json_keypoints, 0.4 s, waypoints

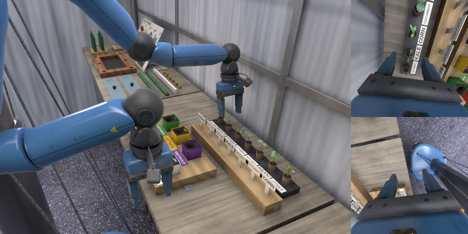R 259 -222 1002, 0 0 -100, -98 -17 0, 67. L 629 167 957, 3 -17 -99, -99 -17 0, 67. Base. Camera 218 -656 1457, 20 84 -50, 97 -23 -1
{"right": {"points": [258.7, -222.1, 1122.1, 301.7, -214.9, 1002.2, 216.4, -229.9, 1002.0]}, "left": {"points": [625.3, 187.1, 1075.3, 586.5, 159.6, 957.0, 671.9, 174.0, 957.3]}, "base": [0.0, 0.0, 0.000]}

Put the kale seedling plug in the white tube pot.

{"right": {"points": [259.2, -222.1, 1122.0, 302.1, -214.9, 1002.1, 216.8, -229.9, 1001.9]}, "left": {"points": [625.8, 185.8, 1016.4, 602.4, 160.9, 898.1, 656.2, 170.1, 898.2]}, "base": [-0.1, 0.0, 0.000]}
